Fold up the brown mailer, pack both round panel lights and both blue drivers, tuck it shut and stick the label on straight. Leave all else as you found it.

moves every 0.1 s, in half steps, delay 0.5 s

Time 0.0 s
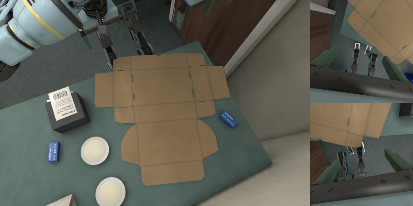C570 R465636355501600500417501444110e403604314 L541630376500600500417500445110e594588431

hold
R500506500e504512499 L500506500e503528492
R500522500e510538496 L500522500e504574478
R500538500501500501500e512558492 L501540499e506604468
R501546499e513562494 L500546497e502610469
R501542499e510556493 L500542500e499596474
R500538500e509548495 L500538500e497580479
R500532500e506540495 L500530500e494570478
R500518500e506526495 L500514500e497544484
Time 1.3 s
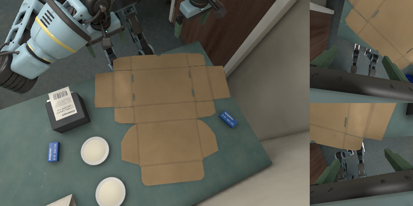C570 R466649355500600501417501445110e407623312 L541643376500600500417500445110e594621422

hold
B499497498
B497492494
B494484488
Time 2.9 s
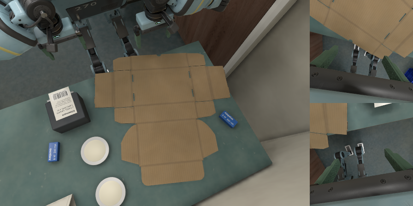C570 R424650351501600501410501457110e362624316 L502643360500600500410500457110e562623398

hold
hold
hold
hold
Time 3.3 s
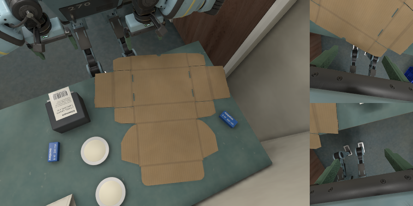C570 R422650351500600501409501458110e358624317 L500643360500600500409500458110e559623396

R521494443486518470460e435490521 L534498507499494499500e522480531
R540486386472536439460e387498542 L566496513499488499500e545462565
R534464364461532433460 L575494518499488499500e550462579
R525444360452522438467e410526549 L575496521499488499500e544464579
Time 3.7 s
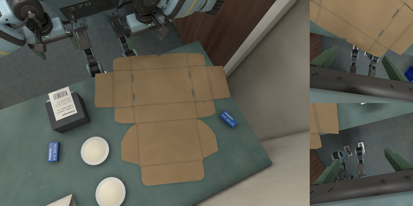C570 R422650351500600501409501458110e358624317 L500643360500600500409500458110e559623396

R516424362444512443500e421524550 L577498525499488499500e535464584
R507410373439506450500e429510550 L574498528501488499500e531468582
R499392385432498457500 L571496531500488500500e524478578
R497380398424492463500 L570496534500488500500e521494575
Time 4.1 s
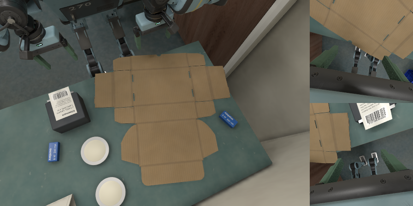C570 R428644327537590476409531473072e340624323 L513642363501600499413501451110e566617408

R500370422417486470500 L570498536500488500500
R504366445411480478500 L567498536500488503500
R514372474409474488500 L566500540501490504500
R527386500410470495500 L564502542500490506500
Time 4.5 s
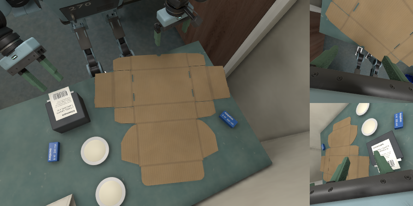C570 R430627304561557445421545459060e325627334 L527642368502600499417501444110e573610426

R541408525412468504500e509498492 L563506540500492508500
R552428540415466510500e514488485 L562508539501494510500
R547456541434472511500e514482485 L547510522501498510500
R536480535454478509500 L534510507501502510500
